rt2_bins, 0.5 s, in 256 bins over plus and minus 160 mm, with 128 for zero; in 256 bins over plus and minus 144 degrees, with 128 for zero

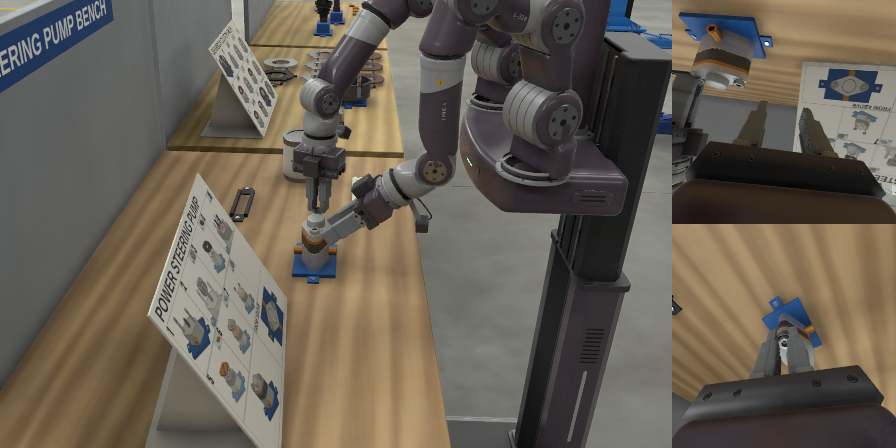R 448 71 109, 1 0 -100, -94 35 -1, 15. L 413 247 148, 75 -13 -65, 17 99 0, 45. Base. Camera 394 1339 729, 1 -89 -46, -100 -3 2

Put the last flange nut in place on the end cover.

0 126 129 128 128 128 95 173 128 128 128 128 128 128 132 128 128 128
